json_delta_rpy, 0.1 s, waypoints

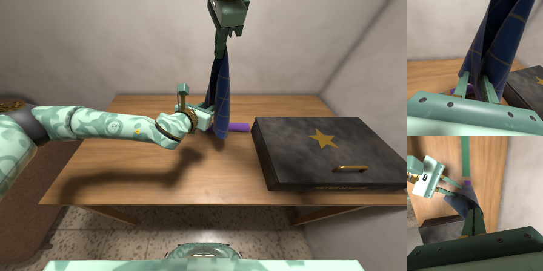R 580 -42 392, 32 3 -95, 92 23 32, 2. L 558 -15 223, 83 -47 -30, -50 -87 0, 28. Base. Head 0 50. Camera 168 0 529, 64 0 -77, 0 -100 0

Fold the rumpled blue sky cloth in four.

{"right": {"position": {"x": -0.1, "y": 0.1, "z": 0.1}, "rotation": {"roll": 0.1, "pitch": 0.0, "yaw": 0.2}, "grip": 0.00}, "left": {"position": {"x": 3.4, "y": -1.2, "z": -3.1}}, "base": {"forward": -0.2, "left": 0.3, "turn_left": 0.0}, "head": {"pan": -0.1, "tilt": 0.0}}
